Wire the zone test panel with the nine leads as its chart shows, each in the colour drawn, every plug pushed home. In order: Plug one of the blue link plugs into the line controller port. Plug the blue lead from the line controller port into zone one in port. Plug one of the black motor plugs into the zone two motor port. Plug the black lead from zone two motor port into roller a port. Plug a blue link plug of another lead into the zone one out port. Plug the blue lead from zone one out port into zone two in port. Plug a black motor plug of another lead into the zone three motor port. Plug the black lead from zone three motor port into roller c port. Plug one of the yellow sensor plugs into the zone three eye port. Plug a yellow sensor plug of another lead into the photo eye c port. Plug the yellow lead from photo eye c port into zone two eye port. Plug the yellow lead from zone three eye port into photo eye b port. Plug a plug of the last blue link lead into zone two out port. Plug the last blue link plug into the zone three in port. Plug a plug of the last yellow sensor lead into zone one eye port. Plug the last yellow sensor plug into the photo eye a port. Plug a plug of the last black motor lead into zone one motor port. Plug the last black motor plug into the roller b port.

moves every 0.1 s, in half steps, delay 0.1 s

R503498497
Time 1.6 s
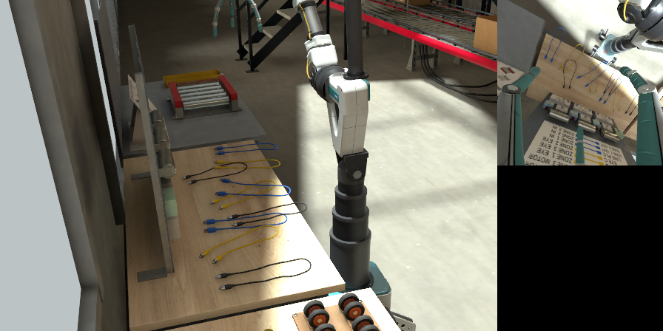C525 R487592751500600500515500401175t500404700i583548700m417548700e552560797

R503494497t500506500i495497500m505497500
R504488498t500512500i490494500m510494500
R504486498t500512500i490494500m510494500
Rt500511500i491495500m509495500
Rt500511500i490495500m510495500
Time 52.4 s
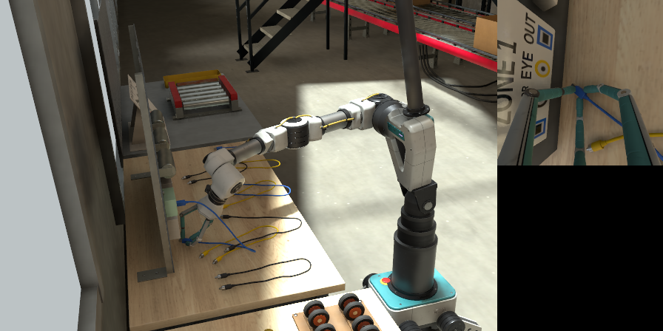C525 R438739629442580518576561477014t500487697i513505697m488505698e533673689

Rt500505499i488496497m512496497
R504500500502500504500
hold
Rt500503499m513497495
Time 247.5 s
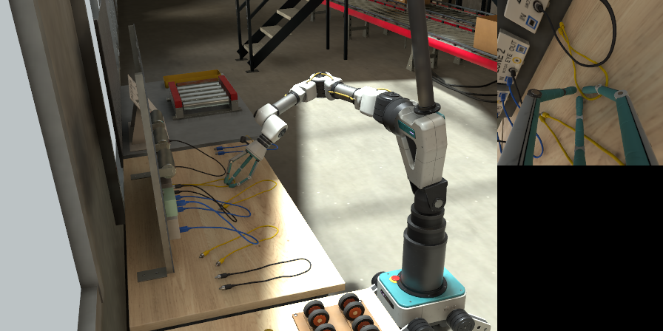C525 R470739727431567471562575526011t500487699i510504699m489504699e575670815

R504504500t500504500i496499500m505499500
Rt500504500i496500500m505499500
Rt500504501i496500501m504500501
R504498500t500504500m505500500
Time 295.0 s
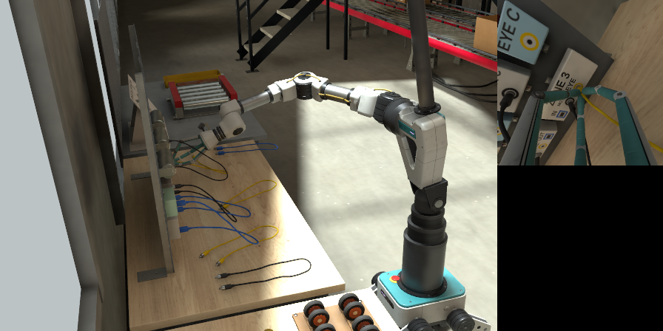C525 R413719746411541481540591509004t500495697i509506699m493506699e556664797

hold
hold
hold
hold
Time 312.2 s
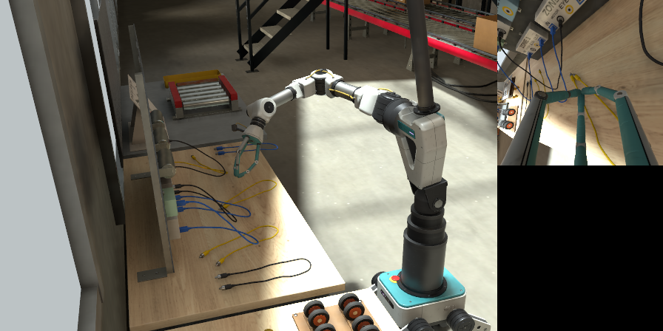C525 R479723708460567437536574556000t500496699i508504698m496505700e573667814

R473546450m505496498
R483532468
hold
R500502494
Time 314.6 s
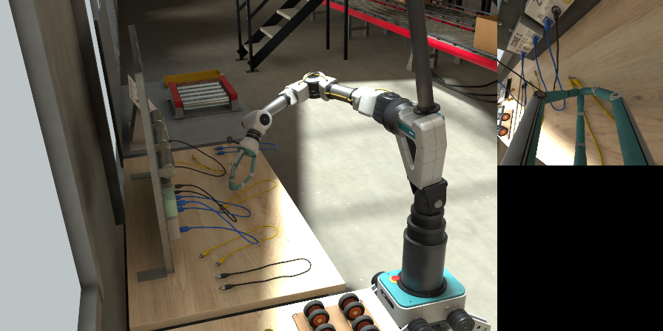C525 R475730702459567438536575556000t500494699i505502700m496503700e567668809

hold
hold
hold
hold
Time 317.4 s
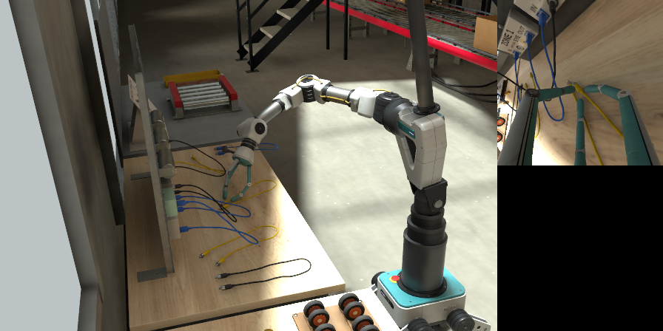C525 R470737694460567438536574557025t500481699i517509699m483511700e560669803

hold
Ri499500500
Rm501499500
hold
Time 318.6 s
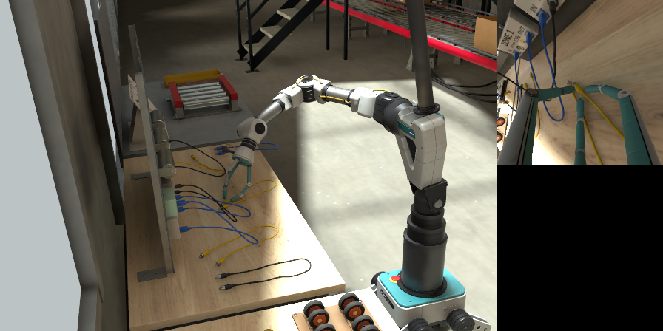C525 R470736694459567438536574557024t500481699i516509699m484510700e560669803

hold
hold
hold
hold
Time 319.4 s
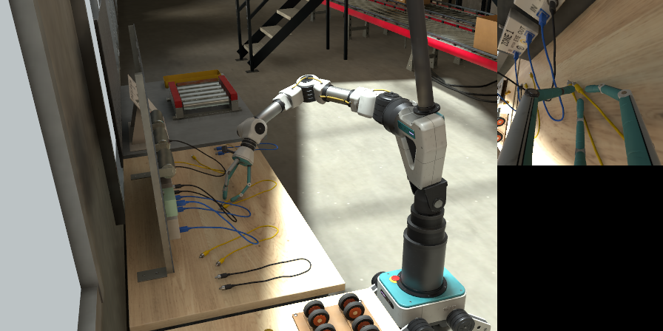C525 R470736694459567438536574557024t500481699i516509699m484510700e560669803

hold
hold
hold
hold
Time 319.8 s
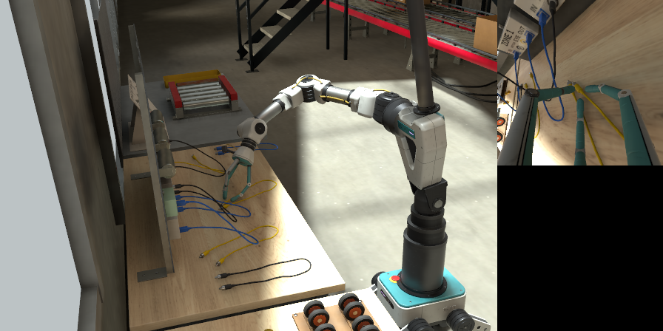C525 R470736694459567438536574557024t500481699i516509699m484510700e560669803

hold
R500504496t500501500i498499500m502499500
R499512492t500502500i496498499m504497499
R498520490t500504499i495497498m506496498
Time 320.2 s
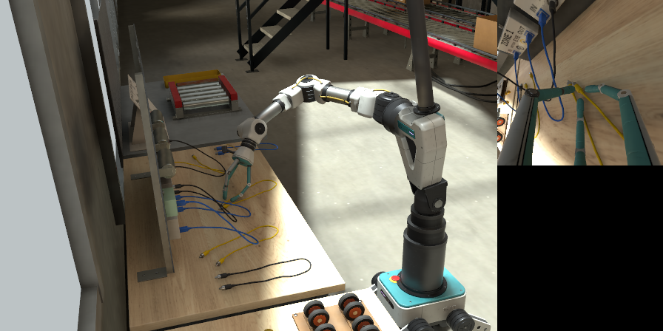C525 R469737694459567438536574556021t500482699i514508699m486508699e559670802

R499520492t500503500i498498500m502498500
R502516495t500503501i498499501m503499501
Rt500503501m502500502
R504508498t500504500i497501501m503500501
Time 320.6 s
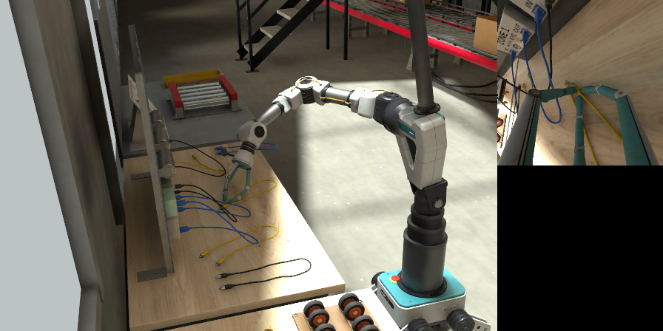C525 R469740693459567438536574556010t500486700i511504698m491503699e559671801

R502508499t500500499i497501501m504500501
R503508501i496500501m500503501
R503508501i496500501
Rt500505499i496501499m505500498
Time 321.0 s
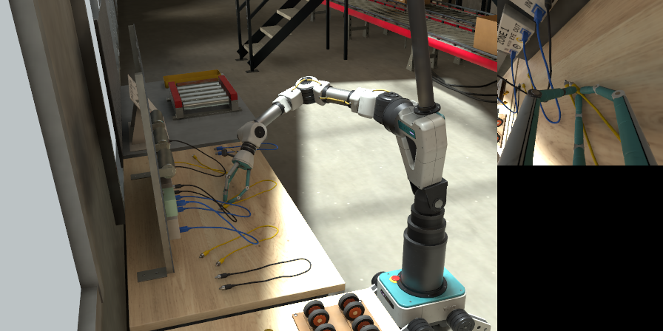C525 R469740694459567438536575556009t500485699i508501699m491501699e559671802

Rt500506499i496501498m507500498
hold
hold
hold
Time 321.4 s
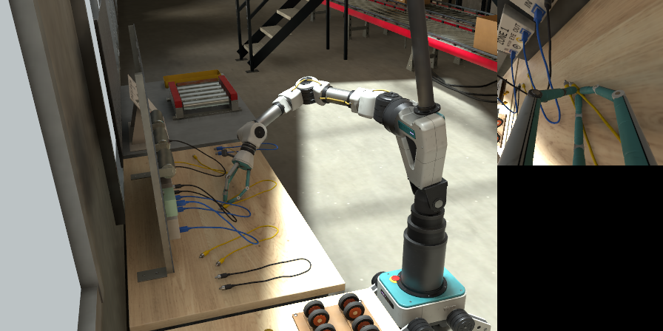C525 R469740693459567438536575556007t500486699i508501698m492501699e559671802

R509488505e503492503
R514468514502502499500
R531456539500512500500
R547452563498520501500
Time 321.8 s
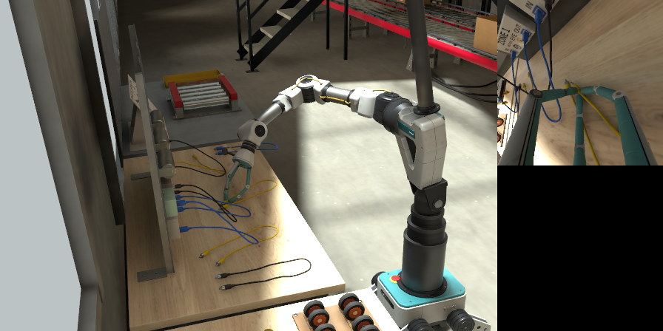C525 R470737696458567439537574556005t500490699i509503699m492503699e561668804

R560456583498526501500
R565460590498528501500
R566464592499530503500t500501500
R564464593499530503500
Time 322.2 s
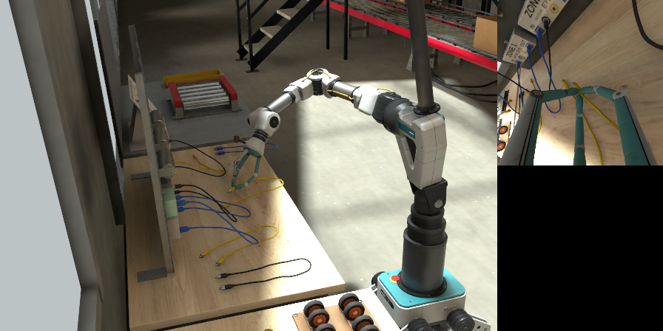C525 R479730711448566445544575548005t500490698i509503699m492503699e576666816

R554462595499530503500
R538458599498530501500i495499499
R517456601500528500500
R498454600500526500500t500501500
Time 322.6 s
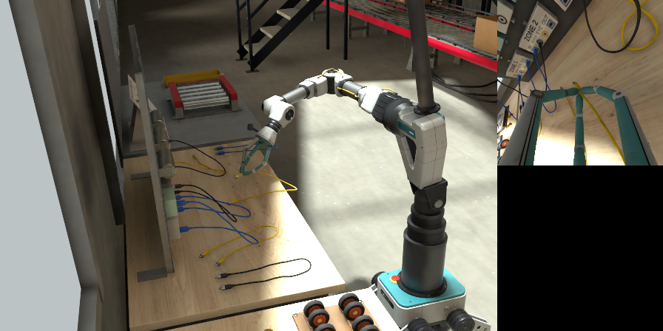C525 R485724728439564454551577539005t500490699i509503699m492503699e592671825

R480454599500522500500m506498498
R471454598500522500500i494499498
R465452599500522500500t500501499m507498498
R461450596500522500500
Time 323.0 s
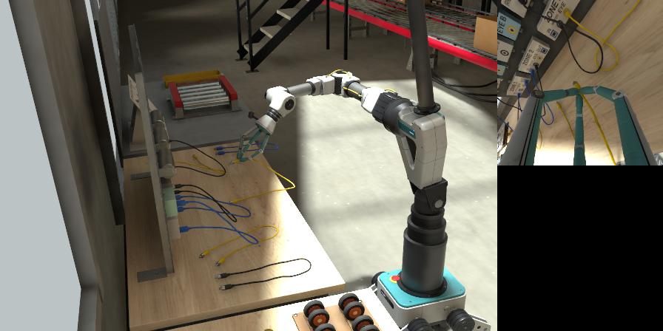C525 R481717745433564462556577532004t500492698i508503699m492502699e600673827

R458448593502522499500
R451448587502524499500
R439444573500522500500
R425440554501520502500
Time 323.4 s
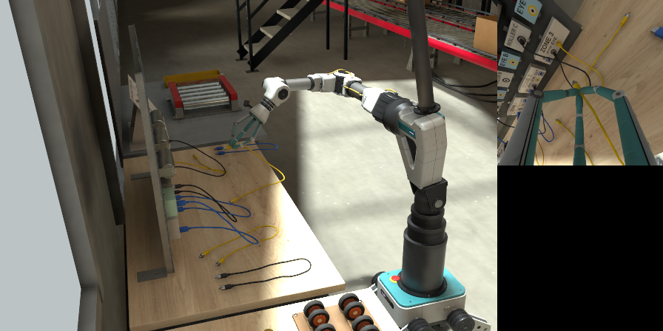C525 R472709761429565471560576525004t500492698i508503699m493502699e600673827

R412438534501516502500
R405436515501514502500
R401438502500512500500
R401438495500512500500
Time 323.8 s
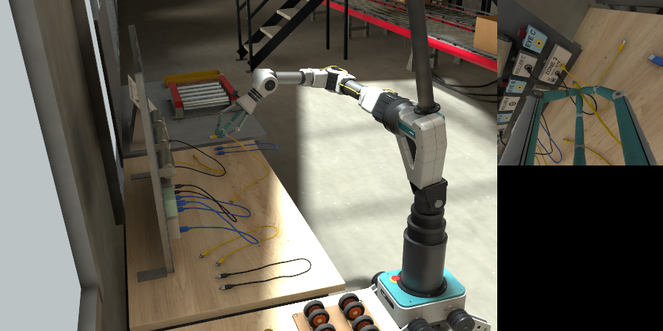C525 R456699766427565477562576520004t500492698i508503699m493502699e588666823

R399438491501512502500
R400442489502512504500
R401454480499510509500
R402468473498508516500
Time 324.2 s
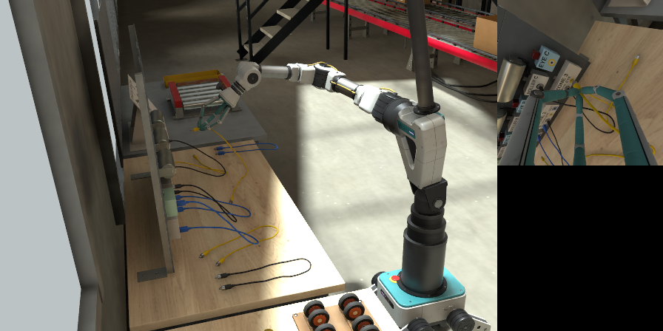C525 R439690765425564481562577516004t500492698i508503699m493502699e574659814

R412486469497506519500
R423500471498504516500e455468458
R433504473498502512500
R442502480
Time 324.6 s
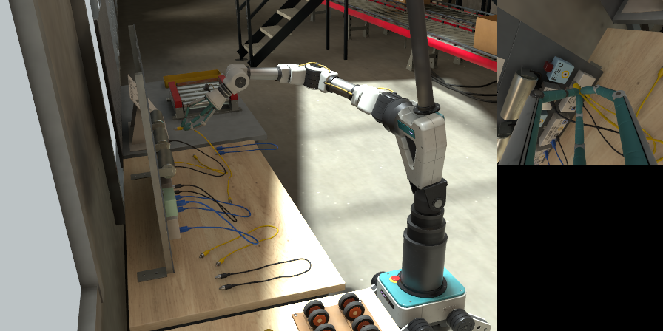C525 R424689760420557482556582513004t500492698i508503699m493502699e566655806

R461502488
hold
hold
R503494497
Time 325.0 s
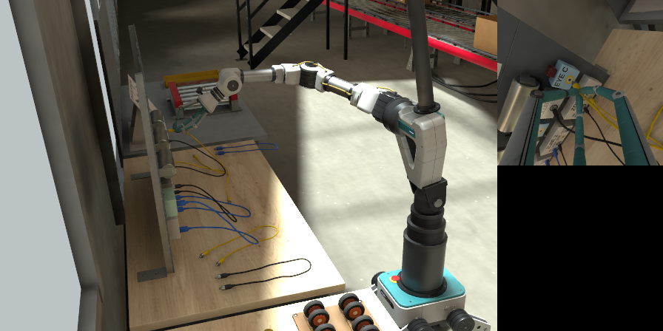C525 R419690759419556482555583513004t500492698i508503699m493502699e562654802

hold
hold
hold
hold
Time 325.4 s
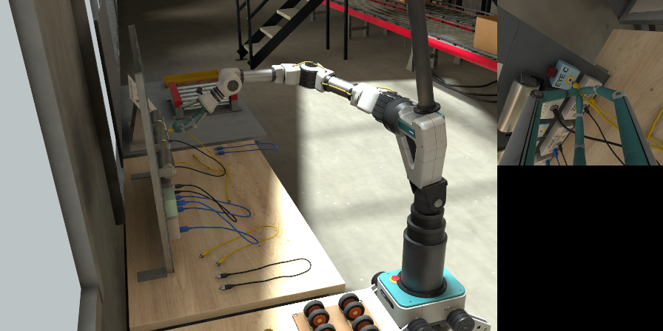C525 R419689759419556482554583513004t500492698i508503699m493502699e562654802

hold
hold
hold
hold
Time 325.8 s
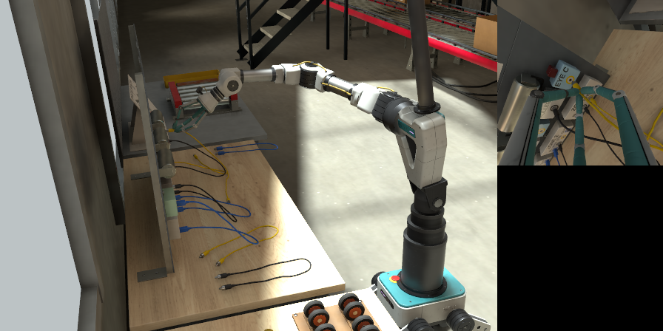C525 R419689759419556482554583513004t500492698i508503699m493502699e562654802

hold
hold
hold
hold
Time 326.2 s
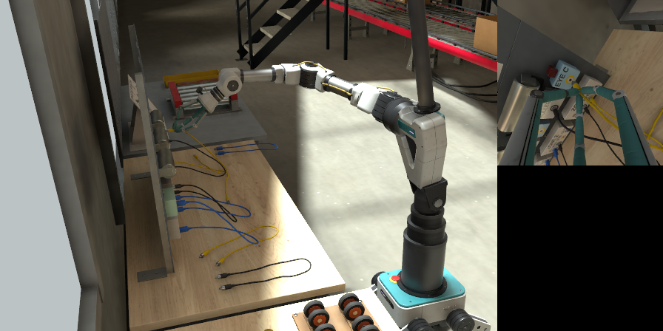C525 R419689759419556482554583513004t500492698i508503699m493502699e562654802

hold
hold
hold
hold
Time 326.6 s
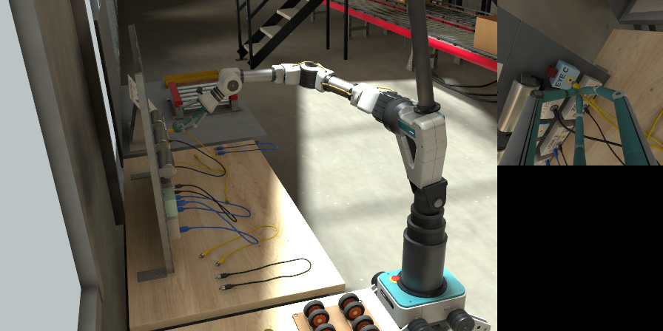C525 R419689759419556482554583513004t500492698i508503699m493502699e562654802

hold
hold
hold
R497500493
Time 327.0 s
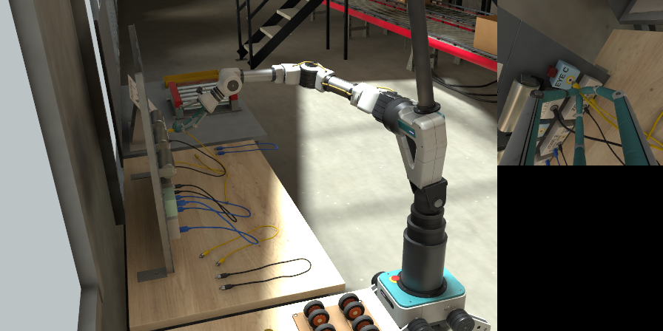C525 R419689759419556482554583513004t500492698i508503699m493502699e562654802

R491502489
R486502486
R487500490
R490498491
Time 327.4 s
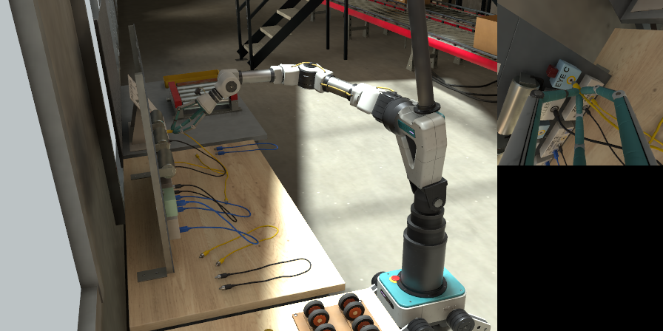C525 R416690757419556482554583513004t500492698i508503699m493502699e560655800

R491498495
R492498497
R493498499499500503500
R494496500499500507500
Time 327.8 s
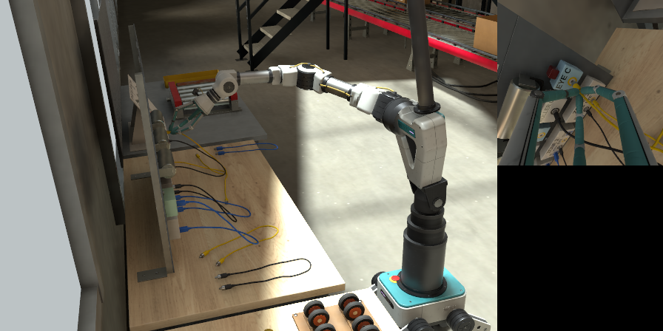C525 R415690757419556482554583513003t500492697i508503699m493503699e559655799

R494498500497500514500
R493500499495500519500
R493502499495500524500
R491502495495500524500
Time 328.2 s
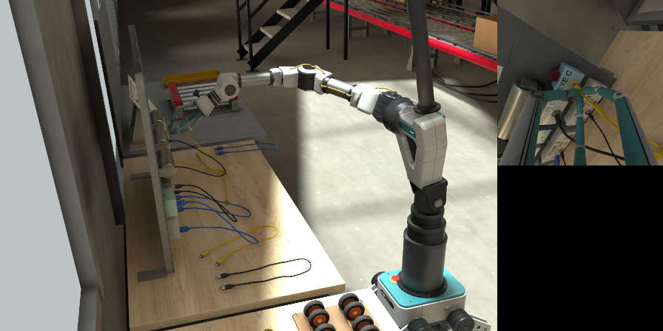C525 R413690757415548481547588511004t500492697i508505699m493503699e560657801

R494502496496500521500
R496500495
R496498495499500509500
R497496493500500504500
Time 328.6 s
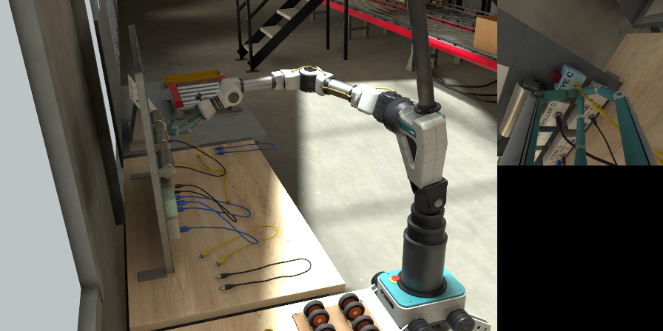C525 R412691757411540480539591509006t500492697i509506699m492506700e562659803

hold
hold
R503498497500500500500
hold
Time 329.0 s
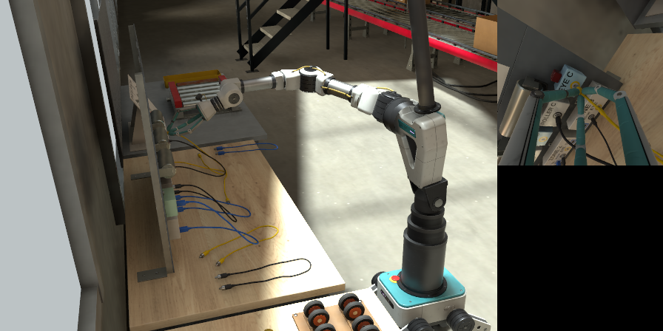C525 R412691757411540480539592509006t500492697i509505699m492506700e562659803

hold
hold
hold
hold
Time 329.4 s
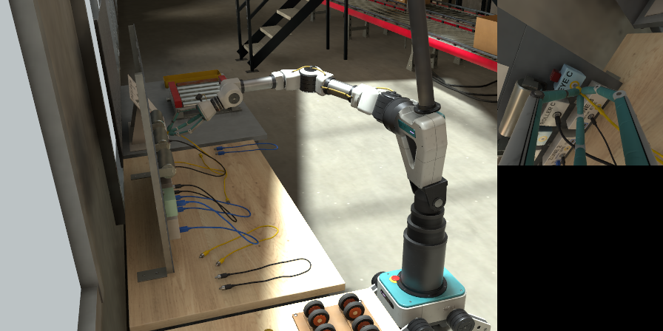C525 R413691757411540480539592509005t500492697i509504699m492505699e562659803

hold
hold
hold
hold
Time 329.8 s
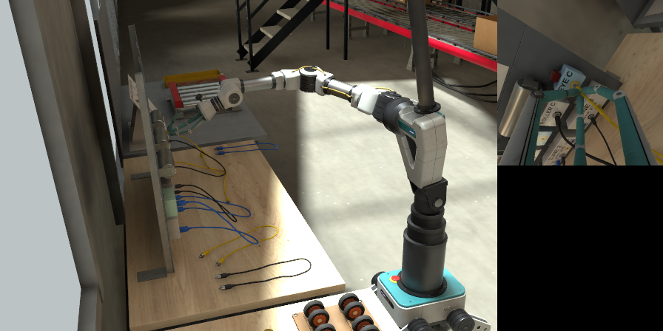C525 R413691757411540480539592509005t500492697i509504699m492505699e562659803

hold
hold
hold
hold
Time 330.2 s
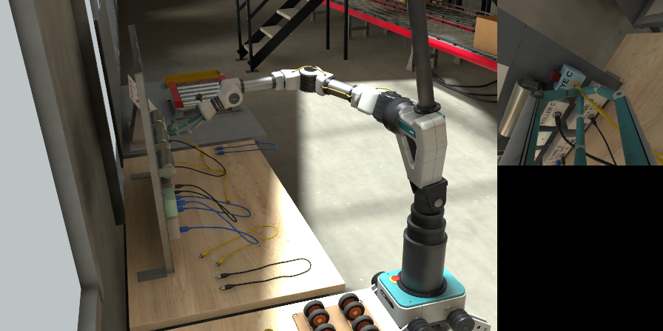C525 R413691757411540480539592509005t500492697i509504699m492505699e562659803

R500496494t500501500i492497498m508495497
R499494492t500502500i491496498m509494497
R496494491i491496497
R494494490
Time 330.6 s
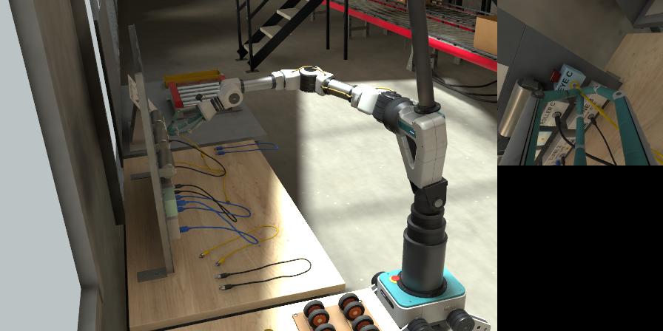C525 R413691757411540480539591509004t500494698i509504699m492505700e562659803

hold
hold
hold
hold
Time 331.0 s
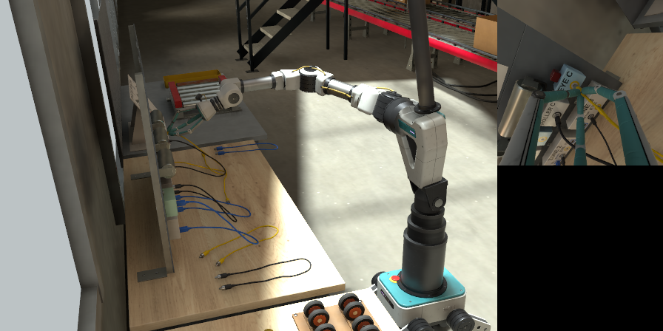C525 R412691757411541480540591509004t500494698i509505699m493505700e561659803

R493488488t500503499i488493496m513492495
R489484485i487493496
R485482485m513491495
R482482483i486492495
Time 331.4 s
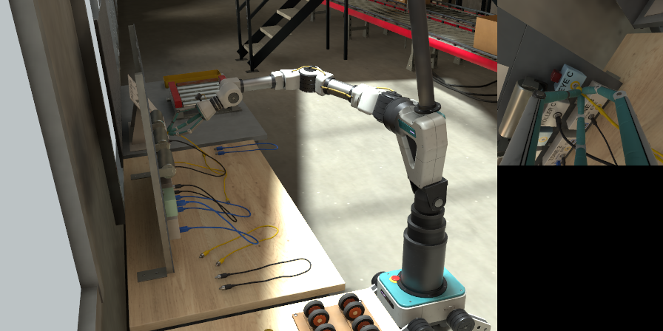C525 R412690757411541480540591509003t500496697i509506700m493506699e561659802

Rt500502499m513490495
Ri487493495
Rt500499500i489494496m510494496
hold
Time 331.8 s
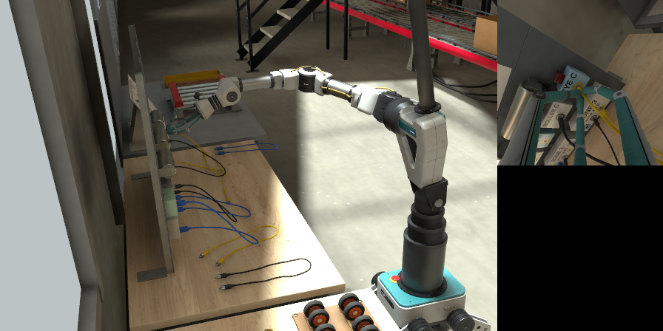C525 R411689756411541480540591509003t500496697i510505699m493505699e560659801

hold
Ri490494497
hold
Rm509493497
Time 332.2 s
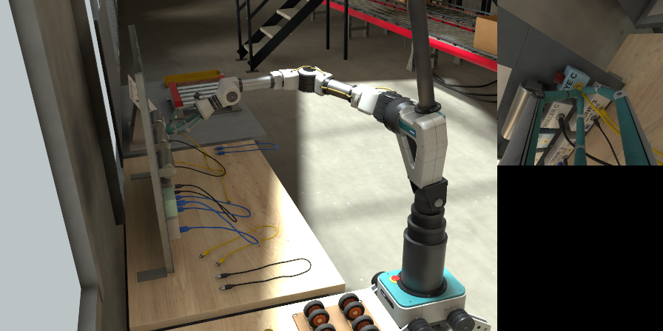C525 R411689756411541480540591509004t500495697i510505699m493505699e560659801

hold
hold
hold
hold
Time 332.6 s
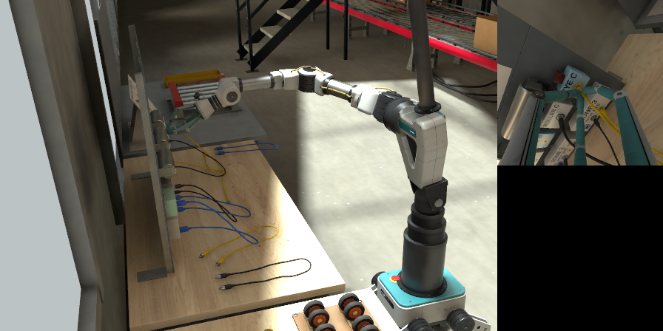C525 R411689756411541480540591509004t500495697i510505699m493505699e560659801

hold
hold
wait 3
Rm509492497
hold
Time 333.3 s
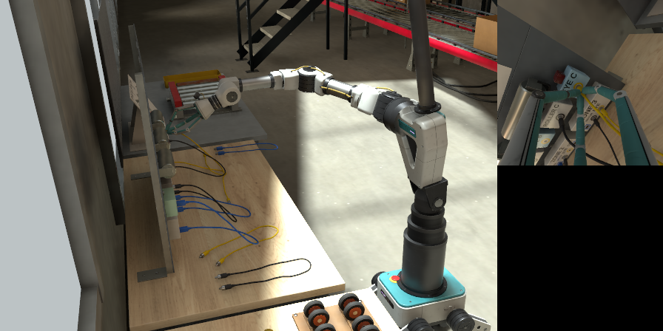C525 R411689756411541480540591509004t500495697i510505699m493505699e560659801

hold
hold
Ri491493497
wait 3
R497494493i492494497m507493497
R502494495i497498499m503497499
R507496497i500501500m500501500
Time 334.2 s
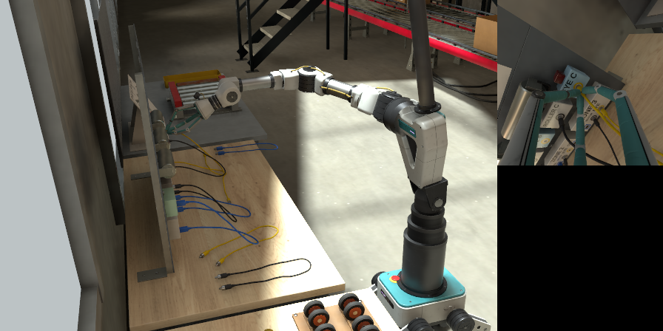C525 R411689756411541480540591509003t500495697i510505699m493505699e560659801

R513494499t500499500i501501500m499501500
R522488502t500498500i501501500m498501500
R536476505t500496503i500501500m499499500
R551462507502492499500t500498502m499500500
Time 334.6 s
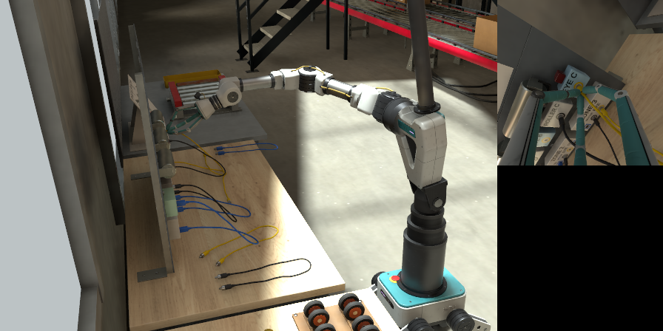C525 R412689757411540480539592509007t500493697i511506699m492506699e562658803

R562448514504484498500t500500502
R575432519505472496500t500504500
R587420523507462495500
R596416519508454494500t500505500
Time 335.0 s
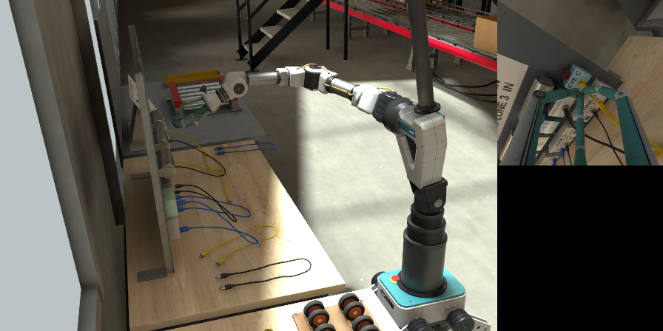C525 R422680759413542473539591515007t500494699i511506699m491506699e570660811

R598426512508452494500t500503499i495497498m505497498
R592448497508452494500t500501500i499499500m501499500
R583472487509452496500t500500501i497498501m503498501
R576496473509452496500t500501501
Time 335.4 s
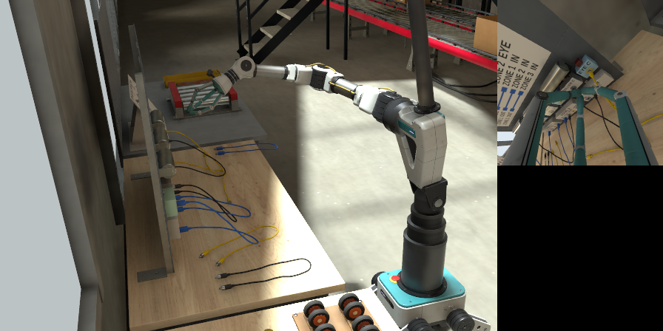C525 R438670760425546453537588529003t500497699i509505699m492505699e577662816

R568516466510452494500t500501500i496498500m504497500
R564536455510452494500i495497499m505497499
R561548449510452494500i495497499m505497499e487506495
R559558443508452494500t500503499i497499499m504498498
